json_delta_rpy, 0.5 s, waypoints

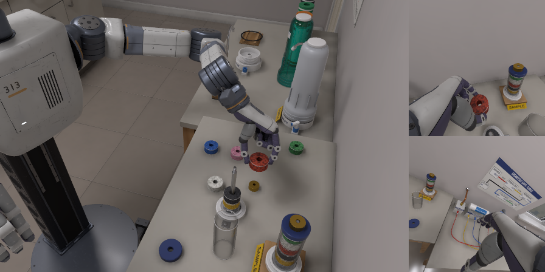R 472 -257 416, 0 0 -100, 100 0 0, 96, tips 15 -12 123, 21 106 124, 4 106 125, -13 107 122, -28 104 102. L 635 223 208, 23 -34 -91, -84 -55 -1, 26, tips 15 -18 124, 15 -73 125, 7 -45 63, -10 -42 56, -22 -41 51. Base. Camera 843 -304 800, -42 60 -68, 81 58 1

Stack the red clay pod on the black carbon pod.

{"right": {"position": {"x": 0.1, "y": 0.1, "z": 0.3}}, "left": {"position": {"x": -45.8, "y": -30.5, "z": 1.2}, "rotation": {"roll": -0.2, "pitch": 0.4, "yaw": -0.2}, "grip": 0.11, "thumb": {"thumb_x": 0.6, "thumb_y": -14.2, "thumb_z": -2.0}, "index": {"index_x": 1.7, "index_y": 14.8, "index_z": -3.0}, "middle": {"middle_x": 0.0, "middle_y": -0.2, "middle_z": 0.5}, "ring": {"ring_x": 0.0, "ring_y": -1.5, "ring_z": -0.7}, "little": {"little_x": 0.4, "little_y": 0.0, "little_z": -0.1}}}
